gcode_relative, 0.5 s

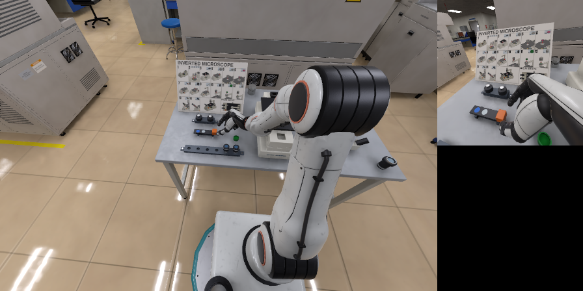R 621 208 778, 0 64 -77, 100 0 0, 26, tips 22 32 177, 22 98 178, 9 62 105, -14 57 94, -31 55 84. Base. Camera 15 163 1435, 59 5 -80, 9 -100 0

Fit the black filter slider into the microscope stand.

G91 G1 X0.6 Y3.8 Z-4.4 A0.0 B0.1 C-0.2 S26.3
M100 (thumb) 0.6 1.3 0.0
M100 (index) -0.9 1.8 0.5
M100 (middle) -0.2 0.0 -0.7
M100 (ring) -0.9 -0.2 0.8
